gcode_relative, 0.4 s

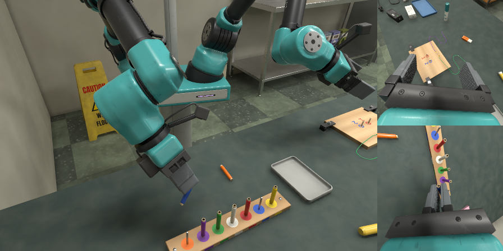R 802 -73 117, 31 49 -82, 85 24 47, 8. L 599 428 189, 23 85 -48, 93 -34 -14, 94. Camera 1130 -121 485, -80 13 -58, 17 98 -1

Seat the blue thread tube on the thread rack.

T1 G91 G1 X-7.6 Y43.5 Z5.6 A11.3 B4.4 C-10.5 S0.4
